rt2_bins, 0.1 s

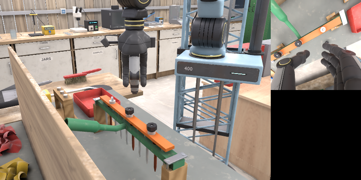R 521 -163 228, 0 -1 -100, -92 -40 0, 38, tips 0 -32 176, 30 29 178, 0 29 178, -30 30 178. Camera 1210 144 495, -85 -38 -36, -40 92 -1

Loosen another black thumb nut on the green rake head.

0 138 130 128 127 127 98 191 128 128 128 128 128 128 128 128 128 128 128 128
